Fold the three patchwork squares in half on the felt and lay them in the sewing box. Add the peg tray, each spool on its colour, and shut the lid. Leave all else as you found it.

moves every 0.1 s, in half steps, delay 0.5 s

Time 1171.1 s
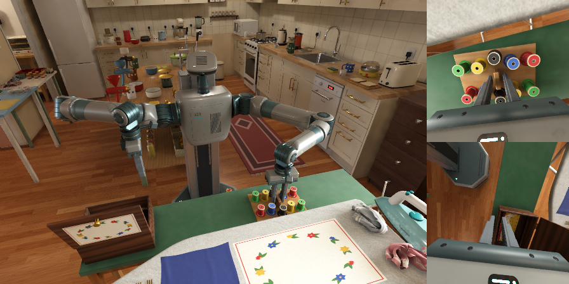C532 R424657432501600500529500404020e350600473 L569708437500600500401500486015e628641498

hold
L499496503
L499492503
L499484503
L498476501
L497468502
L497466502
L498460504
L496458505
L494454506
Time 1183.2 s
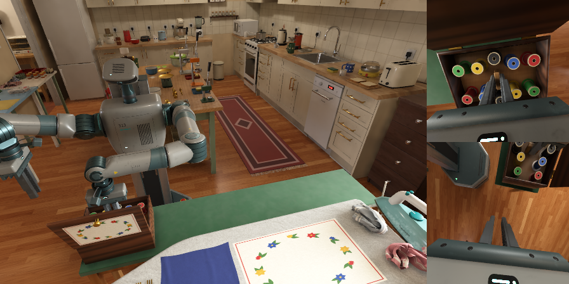C532 R332657407501600500529500404020e258600448 L401693401500600500403500475013e478628437

hold
L502498503
L502500503
hold
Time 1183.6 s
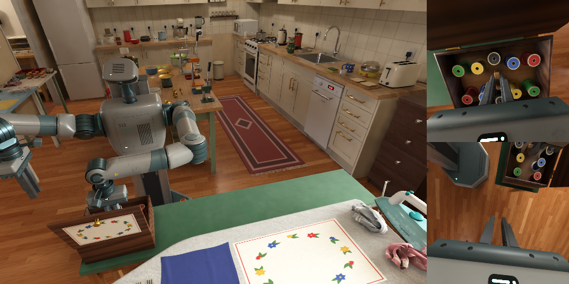C532 R332657407501600500529500404020e258600448 L401694401500600500403500475013e479629436

L501500502
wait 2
L501500502499500498510
hold
L502500503500500500509
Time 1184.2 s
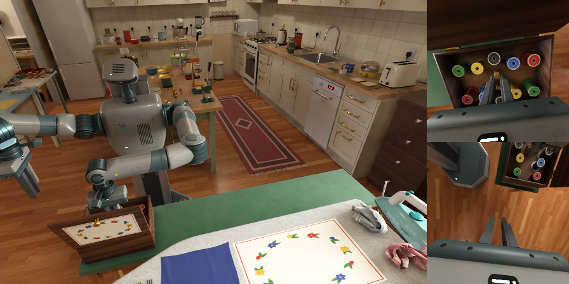C532 R332657407501600500529500404020e258600448 L401695401500600500403500475013e479630436

L502496503
hold
hold
L499496503
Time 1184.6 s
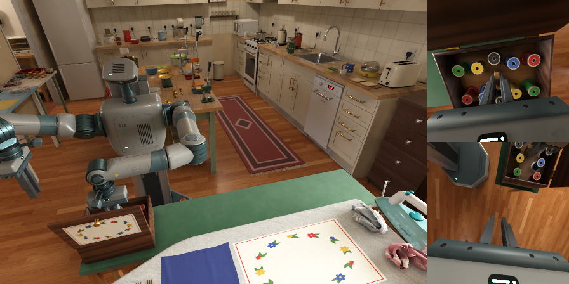C532 R332657407501600500529500404020e258600448 L401695401500600500403500475023e479630436

L499492503
L501488502
L501482502
L502474503
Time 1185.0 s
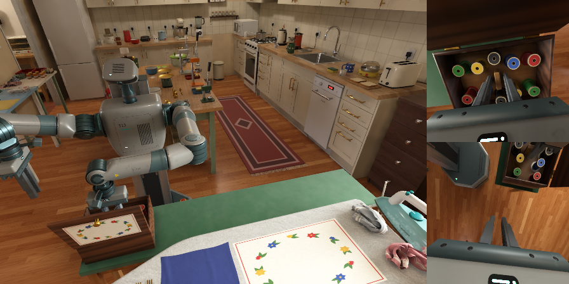C532 R332657407501600500529500404020e258600448 L401695401500600500403500475032e479630436

L502466503
L502454503
L503442505e496462505
L503434505
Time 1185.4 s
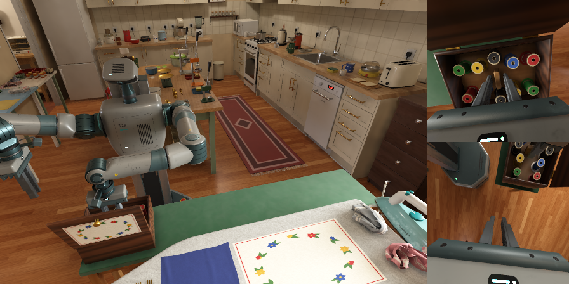C532 R332657407501600500529500404020e258600448 L401694401500600500403500475032e478629436

L504432507
L503440505
L503452505
L502466503
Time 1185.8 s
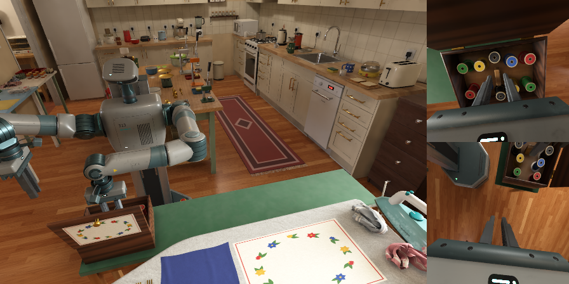C532 R332657407501600500529500404020e258600448 L401689401500600500403500475032e478627437

hold
hold
hold
hold
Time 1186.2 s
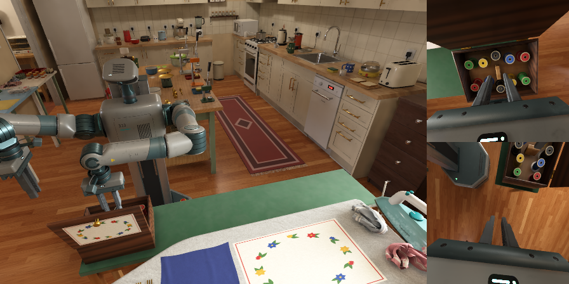C532 R332657407501600500529500404020e258600448 L402678402500600500403500475032e478620438

hold
L504492502498504501500
L507484503498508501500
L509472504498516501500
L512460504498522501500
L515448502499530503500
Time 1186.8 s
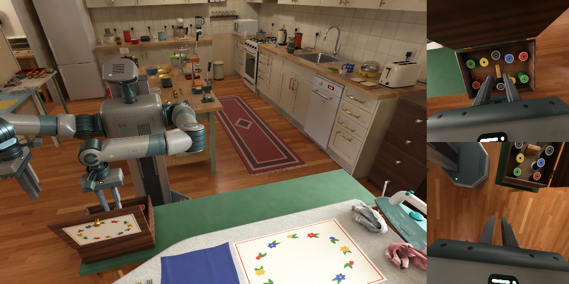C532 R332657407501600500529500404020e258600448 L402675402500600500403500475032e478618438

L518440503498536504500
L520436502498542504500
L521432503498544504500
L522432500498546504500e512472511
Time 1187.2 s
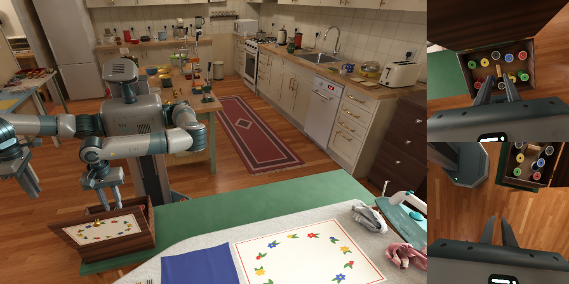C532 R332657407501600500529500404020e258600448 L403673402500600499402500481032e479617439

L522434500498544504500e512462516
L522438498498544504500e513450520
L525438494496544505500
L527434487496544505500
